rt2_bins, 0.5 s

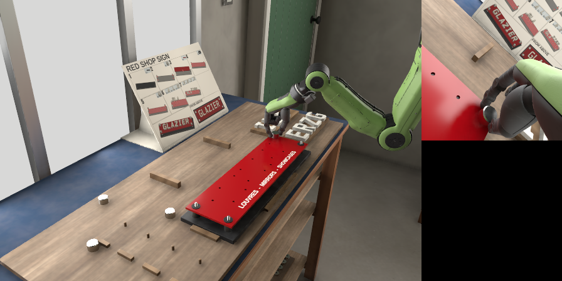R 475 -208 68, -1 -4 -100, 99 -14 0, 1, tips 3 35 124, 27 58 126, 6 43 71, -10 41 62. Base. Camera 408 878 579, 22 -86 -45, -97 -25 1

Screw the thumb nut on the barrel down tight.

0 128 128 128 128 128 128 255 131 129 126 125 128 128 128 128 128 128 129 129 128 128 128
